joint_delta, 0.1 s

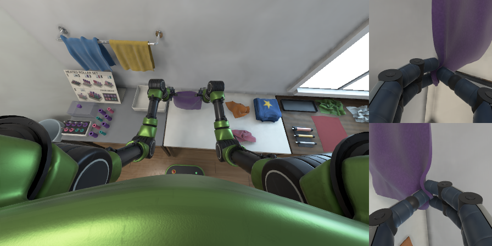R joints -9 16 88 10 -95 0, 673 -91 1082, 72 25 -65, 67 0 74, 0, tips 0 -9 145, 12 0 146, -12 4 146. L joints -5 15 88 11 -95 -4, 673 122 1081, 72 -26 -64, -67 0 -75, 0, tips 0 16 143, 12 2 145, -12 0 146. Torso joints 843. Base. Head 3 66. Camera 95 3 1825, 40 2 -91, 5 -100 0

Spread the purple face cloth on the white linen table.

R500499499500502499500t500525485i500481489m500482490 L501502496501499497500t500481491i500514492m500517490 B500500500
